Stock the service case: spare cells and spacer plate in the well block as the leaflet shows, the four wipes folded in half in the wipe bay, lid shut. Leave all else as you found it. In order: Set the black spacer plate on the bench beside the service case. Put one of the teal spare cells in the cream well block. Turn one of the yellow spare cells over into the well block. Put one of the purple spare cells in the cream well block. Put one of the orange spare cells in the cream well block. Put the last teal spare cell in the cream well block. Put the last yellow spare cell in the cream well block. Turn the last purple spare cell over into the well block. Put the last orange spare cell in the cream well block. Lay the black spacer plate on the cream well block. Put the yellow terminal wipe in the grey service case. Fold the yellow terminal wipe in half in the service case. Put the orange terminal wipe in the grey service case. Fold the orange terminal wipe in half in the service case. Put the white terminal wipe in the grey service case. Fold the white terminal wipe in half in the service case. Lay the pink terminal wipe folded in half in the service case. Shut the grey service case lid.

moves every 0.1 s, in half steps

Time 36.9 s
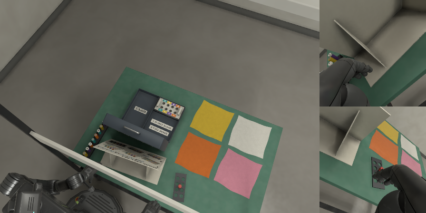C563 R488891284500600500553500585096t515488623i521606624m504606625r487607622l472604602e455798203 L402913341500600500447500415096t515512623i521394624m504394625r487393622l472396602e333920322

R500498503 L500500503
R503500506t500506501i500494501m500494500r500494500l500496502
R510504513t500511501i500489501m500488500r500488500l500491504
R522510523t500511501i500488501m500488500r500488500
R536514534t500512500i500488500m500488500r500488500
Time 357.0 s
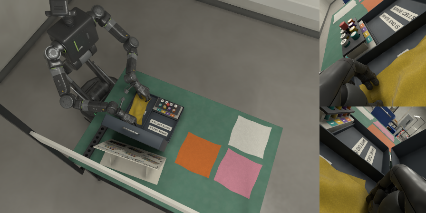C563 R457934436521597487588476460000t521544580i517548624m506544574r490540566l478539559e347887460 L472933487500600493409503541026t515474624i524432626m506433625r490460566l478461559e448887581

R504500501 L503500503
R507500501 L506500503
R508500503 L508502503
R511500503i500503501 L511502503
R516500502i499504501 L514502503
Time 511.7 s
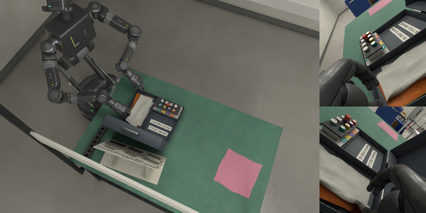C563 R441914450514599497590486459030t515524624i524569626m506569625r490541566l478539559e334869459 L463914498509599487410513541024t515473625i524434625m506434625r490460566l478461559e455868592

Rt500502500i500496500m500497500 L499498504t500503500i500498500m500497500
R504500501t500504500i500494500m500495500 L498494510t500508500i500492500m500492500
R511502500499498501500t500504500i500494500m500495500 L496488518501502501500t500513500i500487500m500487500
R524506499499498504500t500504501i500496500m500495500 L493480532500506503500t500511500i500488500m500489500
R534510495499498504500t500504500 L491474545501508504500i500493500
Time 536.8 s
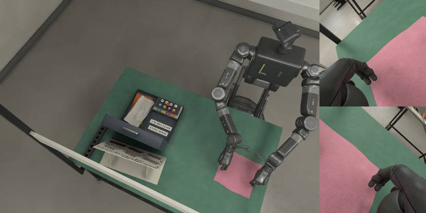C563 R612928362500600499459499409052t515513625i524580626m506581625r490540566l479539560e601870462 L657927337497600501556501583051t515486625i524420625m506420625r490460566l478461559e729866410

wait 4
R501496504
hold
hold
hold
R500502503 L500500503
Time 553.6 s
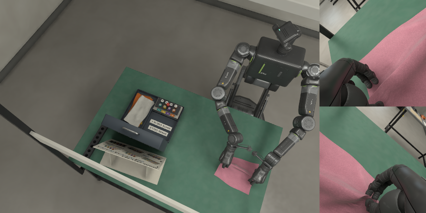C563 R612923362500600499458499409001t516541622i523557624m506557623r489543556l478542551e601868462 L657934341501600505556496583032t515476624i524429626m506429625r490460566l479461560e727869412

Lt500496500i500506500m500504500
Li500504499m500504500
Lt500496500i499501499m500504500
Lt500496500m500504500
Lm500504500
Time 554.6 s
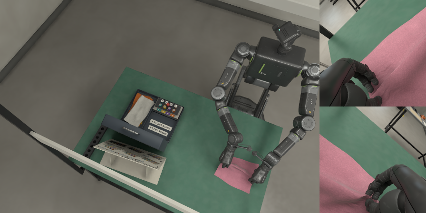C563 R612923362500600499458499409001t516541622i523557624m506557623r489543556l478542551e600868462 L657934342501600505556496583016t516466624i523431625m506439626r490460566l479461560e727870412

Lt499496500m500501499
Lt499496500
hold
Lt500496500
Lt500495500
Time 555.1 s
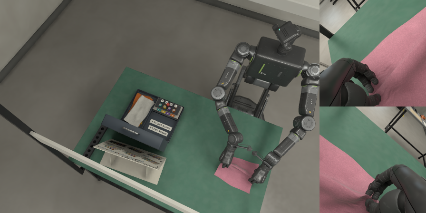C563 R613923362500600499458499409001t516541622i523557624m506557623r489543556l478542551e600868462 L657934342501600505556496583011t515461625i524429625m506440625r490460566l479461560e727870412

Li500499500m500499501
Lt500493499
hold
hold
Lt500497498i500501500m500502499l500500499
Lt501493497i500503500m500504499r500500498l500500498
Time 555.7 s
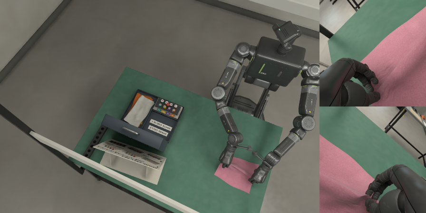C563 R613923362500600499458499409001t516541622i523557624m506557623r489543556l478542551e601868462 L657934342501600505556495583008t515457624i524429625m506440625r490460566l478461560e727870412

Lt501489496i500505499m500505498r500500497l501500497
Lt501490496m500505498
L503502506r500500497l501499497
Lr500500497
L504500507i499503500l501500498
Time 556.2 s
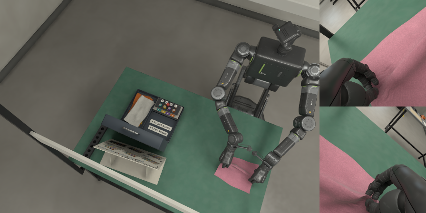C563 R613923362500600499458499409001t516541622i523557624m506557623r489543556l478542551e600868462 L657934342501600505556496583000t516449621i524431625m507443624r490460562l479460556e728870411

L504500507r500500497l500500498
Ll500500498
L506502506r500500497l500500498
Lr500499497l500499498
Ll500499498
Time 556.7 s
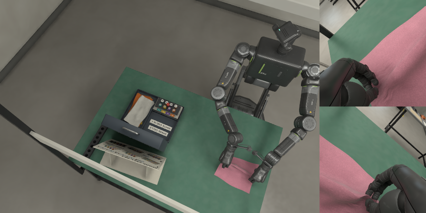C563 R612923362500600499458499409001t516541622i523557624m506557623r489543556l478542551e600868462 L657934342500600505556496583000t516449621i523431625m507443624r490459558l479460552e729870411

L504502504
Lr499499499l500499499
hold
L504502504r500499499
Lr500499499
hold
Lr500499499
L504502504
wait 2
Lt499501501i500501500m500499500r500500501
L504500504t498521504i501490501m500485502r500501504l501501503
L504498504t499537505i501479501m500474503r500502509l501502507
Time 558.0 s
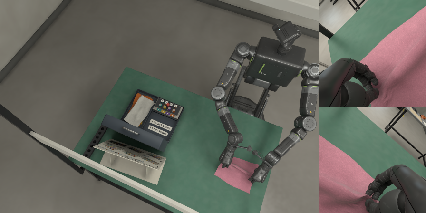C563 R613923362500600499458499409001t516541622i523557624m506557623r489543556l478542551e600868462 L657934343501600505556496583003t516453623i523430625m507439625r490458557l478459552e729870411

L503496503t500542502i500475500m500470501r500501506l500502505
L501494501499500499500t500536499i500476499m499473500r500501503
L500492500t500521498i500486498m499475497r500500502l500500502
L500488500499500501500i500497499m499481497
L500486500t500503499i500502500m500492498
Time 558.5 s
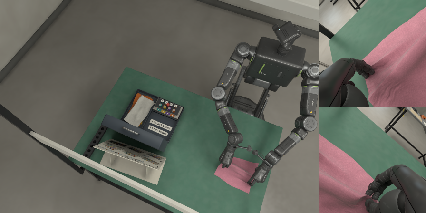C563 R613923362500600499459499409001t516541622i523557624m506557623r489543556l478542551e601868462 L658933343501600504556496583084t515500625i524402625m506400624r490459564l478461558e730870411

L501484501499500501500m501504501r500500502l500500501
L501484501m501508502
L500484500499500501500r500501501
L500484500m500503501
L500484500497500500500
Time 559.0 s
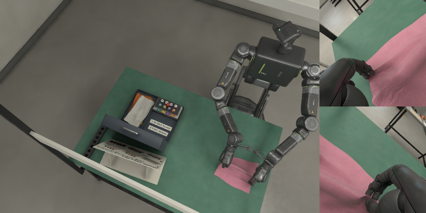C563 R612923362500600499458499409001t516541622i523557624m506557623r489543556l478542551e600868462 L658929342500600503556497583081t515501624i524405625m507405625r490460566l478461559e732869410

L500484500496500501500
L500486500
L501486501
L499486501
L500488500499500501500
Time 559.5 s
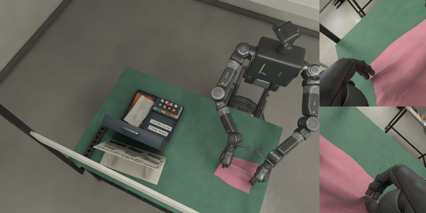C563 R613923362500600499458499409001t516541622i523557624m506557623r489543556l478542551e600868462 L657926341499600501556499583081t515501624i524405625m507405625r490460566l478461559e733868410

L501492501
hold
L500496503
L500496503
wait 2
L501500501
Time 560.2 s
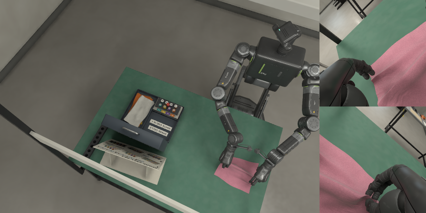C563 R613923362500600499458499409001t516541622i523557624m506557623r489543556l478542551e600868462 L657925341499600501556500583081t515501624i524405625m507405625r490460566l478461559e733867410

L501502501
L499506501
L496510501
L494512500499500501500
L494514500
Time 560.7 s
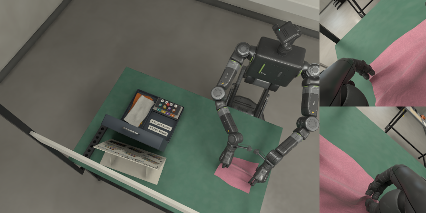C563 R613923362500600499458499409001t516541622i523557624m506557623r489543556l478542551e600868462 L657928341498600501556500583081t515501624i524405625m507405625r490460566l478461559e732868410

L497514500
L497512500
L497510500
L499510501
L500508503
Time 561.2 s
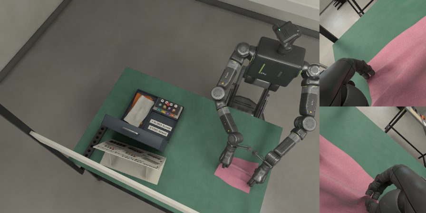C563 R613923362500600499458499409001t516541622i523557624m506557623r489543556l478542551e600868462 L656932340498600500556501583081t515501624i524405625m507405625r490460566l478461559e729870411

L500508503
L500508503
L499506501
L499506501
L500504503
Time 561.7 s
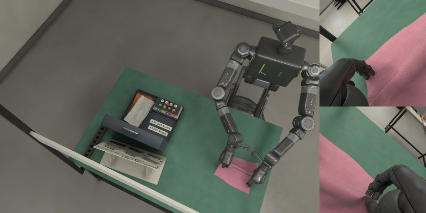C563 R613923362500600499458499409001t516541622i523557624m506557623r489543556l478542551e600868462 L655934340498600500556501583080t515501624i524405625m506406625r490460566l478461559e727871412

L501504504
hold
Lt500499501
hold
hold
L501506504
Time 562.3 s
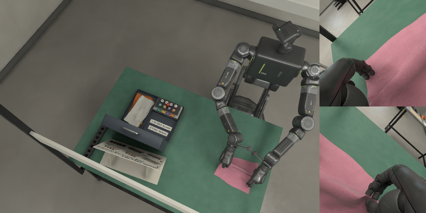C563 R613923362500600499458499409001t516541622i523557624m506557623r489543556l478542551e601868462 L655934340498600500556501583080t515501625i524405625m506406625r490460566l478461559e727871412

Lt500498500i500505500m500503500
Lt500492500i500510500m500508500
Lt500489500i500514500m500512500
L501506504499500501500t500488500i500507500
Lt501501500i500506500m500499500
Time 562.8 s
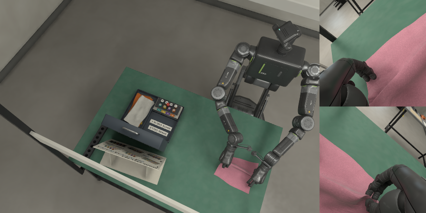C563 R613923362500600499458499409001t516541622i523557624m506557623r489543556l478542551e601868462 L655934340497600500556502583068t514498624i524418625m506413625r490460566l478461559e727871412

Lt501493501m500501500e501496499
Lt502482500i500508500m500506499r500500498l501500498
Lt503472498i499511499m500512498r500500497
L503506503497500500500t503470497i499511499m500512498l501499497
Lt503470496i499510498m500510498r500500497
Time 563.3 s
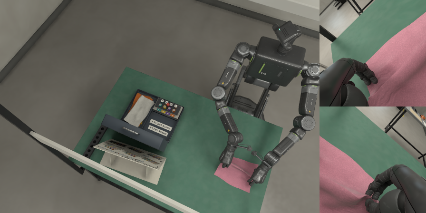C563 R613923362500600499458499409001t516541622i523557624m506557623r489543556l478542551e601868462 L655934341498600500556501583051t514490625i523427625m506421624r490460564l479460557e728870412

Lt502478496i500510499m500509499r500500497l500500498
Lt501490498i500506499m500506500r500500497l500500498
Lt500498500i500503501m500503501r500500497l500500498
Lt499503501m500501501r500500497l500499498
Lt499504502i501501501m500501501l500499498
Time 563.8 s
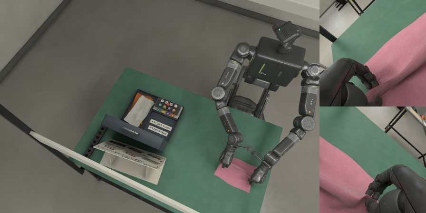C563 R613923362500600499458499409001t516541622i523557624m506557623r489543556l478542551e601868462 L655935340497600499556502583020t516469622i523438624m506431623r491460559l479460554e728870412

Lt499504502r499499499
Lt499505502i501500501m500500501r499498500l500500501
Li500501501m500501501r500499502
Ll501501502
Lt500504501r500500502l501501502
L504498504r500500502l501501502
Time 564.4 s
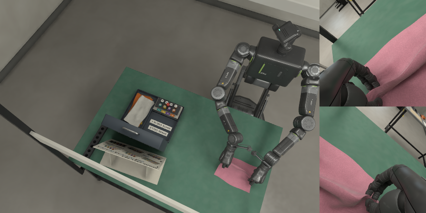C563 R612923362500600499458499409001t516541622i523557624m506557623r489543556l478542551e600868462 L655934340497600499556503583019t516470623i523439625m506433625r490459560l479460555e728870412

L504490501501500499500i500497500r500500503l500501502
L504484499t499503501i500495500r500499503l500502503
L503480497i500494500r500500503
Ll500500502
L501492501
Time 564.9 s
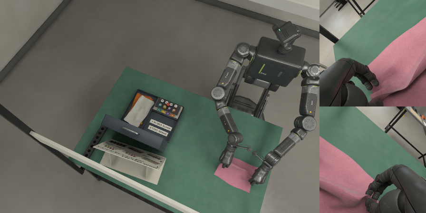C563 R613923362500600499459499409001t516541622i523557624m506557623r489543556l478542551e600868462 L655932339498600499556502583026t515474624i523433625m506433625r490459564l479462558e729869411

Lr500501501l500499501
Lr500501501
Lt500498500i500501500
Lt500495500i500505500m500504500
L501500504
L503502506t500495500i500505500m500504500
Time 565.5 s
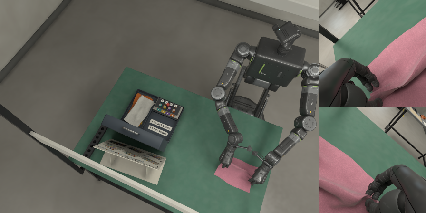C563 R612923362500600499458499409001t516541622i523557624m506557623r489543556l478542551e600868462 L656932339498600499556502583018t515470624i523437625m506436625r490460566l478461559e729869411

L501502507t500496500i500505500m500504500
Lt500496500i500505500m500504500
L501500504t500496500i500505500m500504500
L503500506t500496500i500506500m500504500
Lt500495500i500506500m500504500
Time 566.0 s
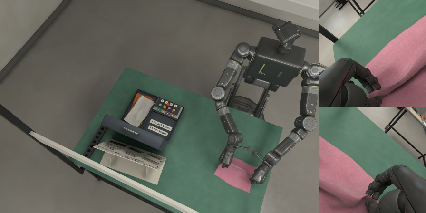C563 R612923362500600499458499409001t516541622i523557624m506557623r489543556l478542551e600868462 L656932340498600499556502583008t515465625i524443626m506442625r490460566l478461559e730870411

L501500504t500495500i500507499m500505500
Lt500493500i500508499m500505500
Lt501492499i499506499m500505500
Lt502491499i499503499m500506500
Lt502496499m500506499
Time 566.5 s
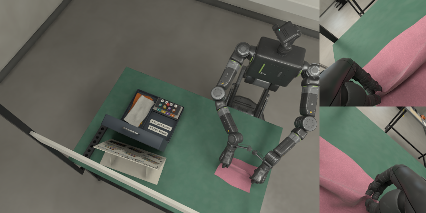C563 R613923362500600499458499409001t516541622i523557624m506557623r489543556l478542551e600868462 L656933340498600499556502583001t513463626i524448626m506446627r490460566l478461559e730870411

Lm500507499
Lt502491497i499505498m500504497
Lt502485496i499507498m500504497r500499499l501500499
Lt503480494i498508497m499506496r500500497l501500497
hold
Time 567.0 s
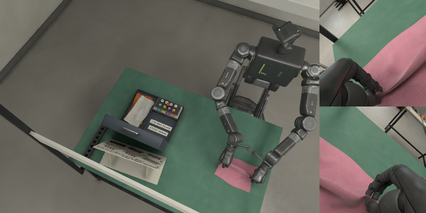C563 R613923362500600499458499409001t516541622i523557624m506557623r489543556l478542551e600868462 L656933340498600499556502583000t513464626i525449626m506448626r490460564l479461557e730870411

Lr500500497
Lr500500497l500500498
L501496501l500500498
L501494501r500500497l500499498
R500496503 L501490501r500500497l501499498
R501494501 L501484501l500499498
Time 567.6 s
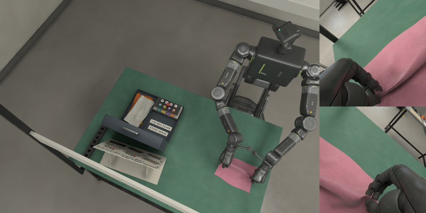C563 R613923362500600499459499409001t516541622i523557624m506557623r489543556l478542551e600868462 L656932340498600499556502583000t513463626i524449626m506448626r491460559l479460554e730869411

R501490501 L501480501r499499498l500499498
R503490503 L500476500
R501492504 L499476501r499499499l500499498
R500492503 L501476501r500499499
R500490503 L501476501
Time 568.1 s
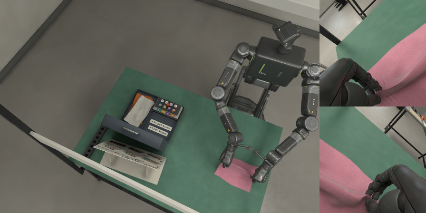C563 R613921362500600499458499409001t516541622i523557624m506557623r489543556l478542551e600868462 L656927340498600499556502583000t513463626i524449626m506448626r490459557l478458551e731867410

R501488501 L501476501r500499499
R501488501 L501476501r500499499
R503488503 L501476501
R501486504 L499476501r500499499
R499484504 L499476501
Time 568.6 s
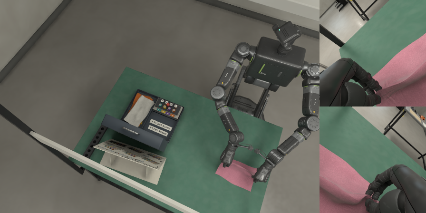C563 R613919362500600499458499409001t516541622i523557624m506557623r489543556l478542551e599867462 L656921339498600499556502583000t513463626i524449626m506448626r490458556l478458551e732865409

R500486503 L501476501
R500488503 L501478501
R501490501 L501484501
R500492503 L501488501
hold
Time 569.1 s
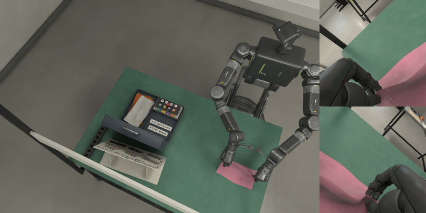C563 R613916362500600499459499409001t516541622i523557624m506557623r489543556l478542551e599866462 L656917339498600499556502583000t513463626i524449626m506448626r490457556l478458551e733863408

hold
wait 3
R500494503 L500494503
R501490504 L501490504
R501482504 L501482504
R501476504 L503476503
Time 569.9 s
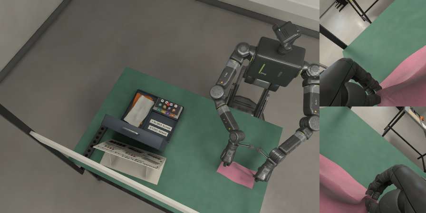C563 R613915363500600499459499409001t516541622i523557624m506557623r489543556l478542551e598865462 L656915339498600499556502583000t513463626i524449626m506448626r490457556l478458551e734862408

R501470504 L503470503
R501468504e494480497 L503468506
R501466504 L503466506
R500466506 L503464506
R503466511 L504464510
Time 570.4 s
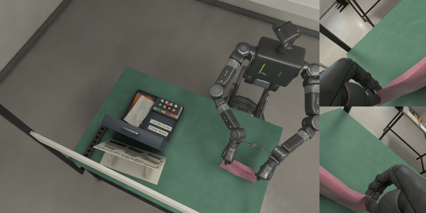C563 R613907363500600499458499409001t516541622i523557624m506557623r489543556l478542551e596861462 L657907340498600499556502583000t513463626i524449626m506448626r490457556l478458551e736859407

R504464516 L507466516e514482494
R507464521500498500500 L507466524500498500500
R508464528 L510464533
R510466535500498500500 L511466540501498501500
R511466540500496500500 L514464543
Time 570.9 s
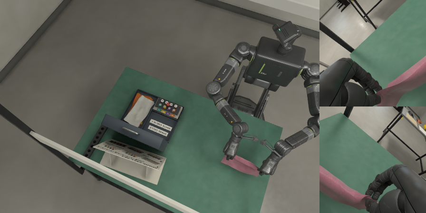C563 R615897370500600498460499409001t516541622i523557624m506557623r489543556l478542551e591859465 L659898347497600499555502584000t513463626i524449626m506448626r490457556l478458551e743856406

R512468544 L515466547500496500500
R512470544501498499500 L515470550
R512476547501496499500 L515478552501498499500
R515482550 L516484554501498499500e530492502
R516488554500498500500 L518488558501496499500
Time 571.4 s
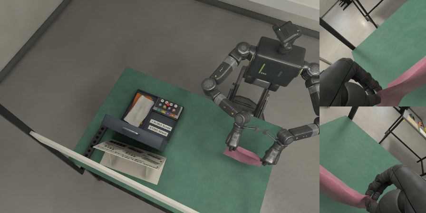C563 R618891382501600498463499407001t516541622i523557624m506557623r489543556l478542551e584858471 L663891360498600499553502585000t513463626i524449626m506448626r490457556l478458551e752854406

R516492557500496500500e476498524 L518488561
R516494557 L519492562500498500500
R516492557503498500500 L518492561500498500500
R518490555503496500500 L518492561501496501500
R516490554500496500500 L519492560
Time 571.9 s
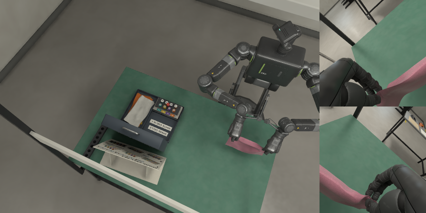C563 R623889397500600499465499406001t516541622i523557624m506557623r489543556l478542551e578859477 L668889377497600499550502587000t513463626i524449626m506448626r490457556l478458551e760855407

R516492557500496500500 L518492561501498499500
R516492557 L519492562501496499500e513492502
R516492557501498499500 L519492562
R516492554501496499500e484492518 L519492560501498499500
R514492548e487492515 L515492552501498499500
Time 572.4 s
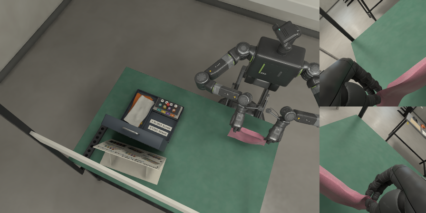C563 R627887412501600499468499405001t516541622i523557624m506557623r489543556l478542551e574859483 L673887393497600499547502588000t513463626i524449626m506448626r490457556l478458551e764854408

R512494541501498501500 L512492544500498500500
R510496530 L510494533500498500500
R507496518500498500500 L507496521
hold
R501498504
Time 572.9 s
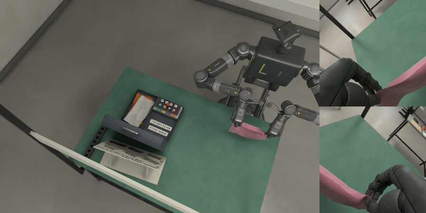C563 R629886419501600499470499405001t516541622i523557624m506557623r489543556l478542551e572859485 L676886400498600499546502589000t513463626i524449626m506448626r490457556l478458551e765854408

hold
hold
hold
hold
hold
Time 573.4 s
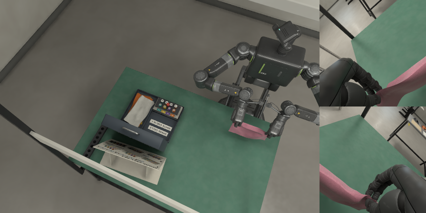C563 R629886419501600499470499405001t516541622i523557624m506557623r489543556l478542551e572859485 L675886400498600499546502589000t513463626i524449626m506448626r490457556l478458551e765854408

hold
hold
hold
hold
hold
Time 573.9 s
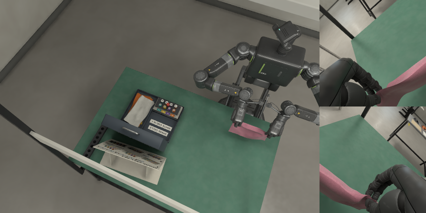C563 R629886419501600499470499405001t516541622i523557624m506557623r489543556l478542551e572859485 L675886400498600499546502589000t513463626i524449626m506448626r490457556l478458551e765854408

hold
hold
B500499500
B500496500
B499492499
B498488499
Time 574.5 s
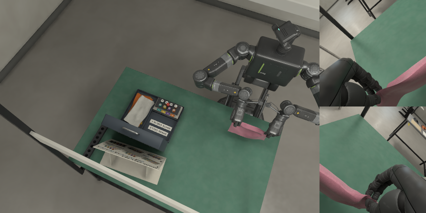C563 R628886420500600499469499405001t516541622i523557624m506557623r489543556l478542551e571859486 L674886401497600500546502589000t513463626i524449626m506448626r490457556l478458551e763854409

B498484498
B498479498
B497475498
B497472498
B496468497
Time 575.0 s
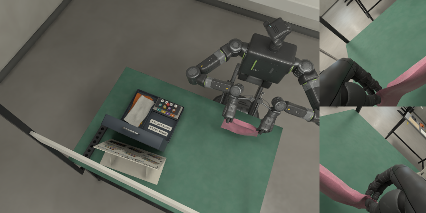C563 R615886427500600499469499405001t516541622i523557624m506557623r489543556l478542551e560859493 L661886408498600499547502588000t513463626i524449626m506448626r490457556l478458551e752854414

B496464497
B495461497
B495458496
L500498503 B495454495
B494451496
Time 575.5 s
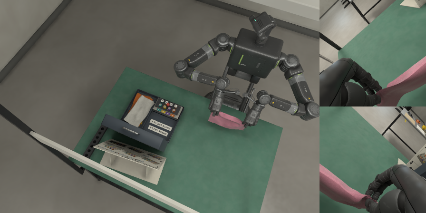C563 R593886439500600499467499406001t516541622i523557624m506557623r489543556l478542551e540859505 L639886420497600499548502587000t513463626i524449626m506448626r490457556l478458551e731854424

B494448496
B493445495
B493443495
B493440495
B493438495
